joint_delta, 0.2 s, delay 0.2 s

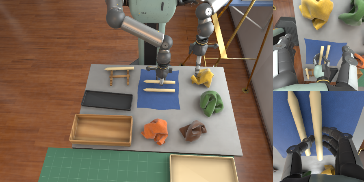R joints 107 -3 -112 82 -69 20 -4, 517 65 820, -1 0 -100, -100 2 1, 16, tips 0 -17 144, 23 17 146, 0 17 146, -23 16 146. L joints 144 39 -133 114 -70 33 -25, 483 253 975, 1 0 -100, 100 0 1, 126, tips 0 76 145, 23 -74 147, 0 -74 147, -23 -74 147. Torso joints 608. Base. Camera 1269 -16 1870, -54 -6 -84, -5 100 -4

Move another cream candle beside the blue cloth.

R497501499501502496501486t500509496i500495498m500495498r500495498
